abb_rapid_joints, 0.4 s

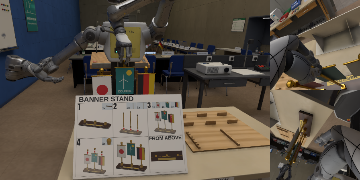R joints -10 53 20 89 -53 100 -76, 407 -428 293, 23 91 33, -10 36 -93, 104, tips 9 -10 133, 25 112 135, 7 113 135, -11 113 131. L joints 124 28 -97 108 -93 81 -57, 482 -61 351, 0 0 -100, -94 -34 0, 1, tips 18 -44 132, 24 -51 134, 6 -71 136, -12 -51 130. Torso joints 787. Base. Camera 1476 -156 509, -94 16 -31, 16 99 2
T_ROB_R: MoveAbsJ [-9.9,52.8,20.3,88.6,-53.1,100.3,-76.2], vmax, fine, tool0;
T_ROB_R: g_MoveTo 103.7;
T_ROB_R: Set_thumb [8.8,-10.0,133.1];
T_ROB_R: Set_index [24.9,112.3,134.9];
T_ROB_R: Set_middle [6.5,112.7,135.3];
T_ROB_R: Set_ring [-11.4,113.1,131.3];
T_ROB_L: MoveAbsJ [124.0,28.2,-96.9,107.6,-93.1,80.9,-57.2], vmax, fine, tool0;
T_ROB_L: g_MoveTo 1.2;
T_ROB_L: Set_thumb [17.6,-43.5,132.1];
T_ROB_L: Set_index [24.0,-51.0,134.4];
T_ROB_L: Set_middle [5.5,-70.9,136.5];
T_ROB_L: Set_ring [-11.9,-50.9,129.9];
Set_torso [787.4];
Set_base [0.0,0.0,0.0];

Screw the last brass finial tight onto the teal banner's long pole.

T_ROB_R: MoveAbsJ [-9.9,52.7,20.3,88.6,-53.1,100.2,-76.2], vmax, fine, tool0;
T_ROB_L: MoveAbsJ [122.7,32.5,-95.3,112.4,-99.0,74.1,-69.0], vmax, fine, tool0;
T_ROB_L: g_MoveTo 0.0;
T_ROB_L: Set_thumb [12.6,-66.7,121.1];
T_ROB_L: Set_index [19.2,-33.1,124.8];
T_ROB_L: Set_middle [5.4,-46.9,125.5];
T_ROB_L: Set_ring [-10.9,-54.7,131.0];
Set_base [0.0,-0.2,0.0];
